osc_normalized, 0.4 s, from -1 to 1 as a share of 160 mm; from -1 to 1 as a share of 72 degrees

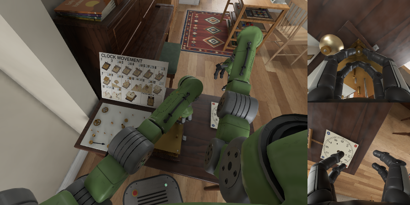R 521 -500 204, 0 0 -100, 100 0 0, 69, tips 18 -43 146, 18 43 147, -18 43 147, -18 -43 147. L 401 -225 112, -1 0 -100, -93 -36 1, 13, tips 19 15 146, 18 -14 145, -18 -5 145, -18 4 145. Base. Camera 104 -19 751, 55 -12 -82, -21 -98 0

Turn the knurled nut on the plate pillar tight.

[0.000, 0.000, 0.000, 0.000, 0.000, 0.000, -0.10, 0.000, 0.000, 0.000, 0.000, 0.000, 0.000, 0.000, 0.000, 0.000, 0.000, 0.000, 0.000, 0.083, -0.009, -0.004, 0.000, -0.001, -0.632, 1.00, 0.000, 0.000, 0.000, 0.000, 0.000, 0.000, 0.000, 0.000, 0.000, 0.000, 0.000, 0.000, 0.000, 0.000, 0.000]
